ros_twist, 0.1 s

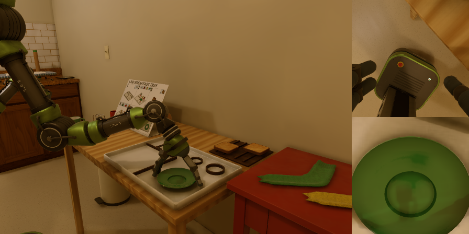R 337 -698 785, -1 -2 -100, -7 100 -1, 126, tips 0 -84 140, 12 83 141, -12 83 142. L 388 177 870, 0 0 -100, 40 -91 0, 84, tips 0 51 145, 12 -50 147, -12 -50 147. Base. Camera -272 -1095 1201, 81 53 -27, 54 -84 -2

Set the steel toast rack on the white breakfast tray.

right_twist: {linear: {x: -0.003, y: -0.001, z: 0.076}, angular: {x: 0.00, y: 0.00, z: 0.00}}
right_gripper: {position: 0.126}
right_thumb: {thumb_x: 0.000, thumb_y: 0.000, thumb_z: 0.000}
right_index: {index_x: 0.000, index_y: 0.000, index_z: 0.000}
right_middle: {middle_x: 0.000, middle_y: 0.000, middle_z: 0.000}
left_twist: {linear: {x: 0.000, y: 0.000, z: 0.000}, angular: {x: 0.00, y: 0.00, z: 0.00}}
left_gripper: {position: 0.084}
left_thumb: {thumb_x: 0.000, thumb_y: 0.000, thumb_z: 0.000}
left_index: {index_x: 0.000, index_y: 0.000, index_z: 0.000}
left_middle: {middle_x: 0.000, middle_y: 0.000, middle_z: 0.000}
cmd_vel: {linear: {x: 0.000, y: 0.000}, angular: {z: 0.00}}
